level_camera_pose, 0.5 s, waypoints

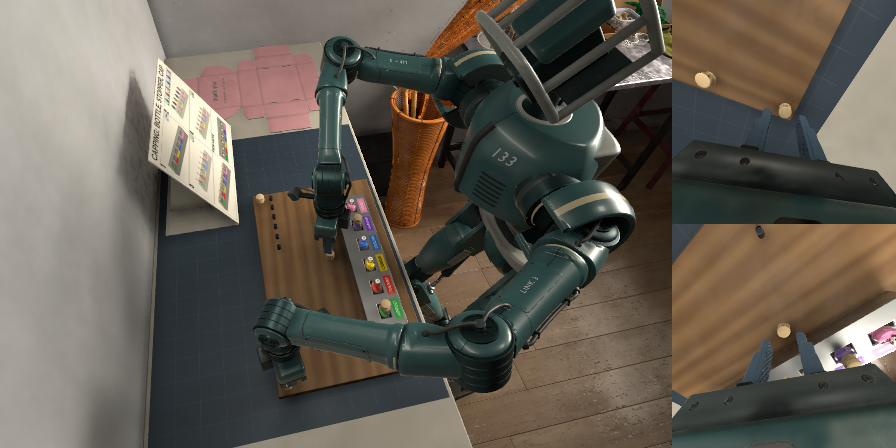R -13 837 615, 0 100 0, 18 0 98, 35. L -91 836 304, 0 100 0, 37 0 -93, 35. Base. Camera 914, 0 78 62, 100 0 0
R497709404500600500518500598035 L477709326500600500537500407035 B500500500

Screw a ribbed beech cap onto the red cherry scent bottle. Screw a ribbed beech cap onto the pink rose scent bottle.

R497720404500600501501499600035 L476720324500600500524500403035
